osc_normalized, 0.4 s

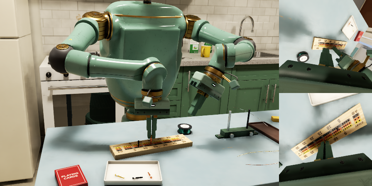R 481 -166 844, 5 -1 -100, -39 -92 -1, 3. L 524 -39 922, -2 -50 -86, 2 -86 50, 0. Camera 1183 -533 1207, -88 40 -27, 41 91 2

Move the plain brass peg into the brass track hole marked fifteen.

[0.000, 0.000, -0.031, 0.000, 0.000, 0.000, 1.00, 0.000, 0.000, 0.000, 0.000, 0.000, 0.000, 0.99]
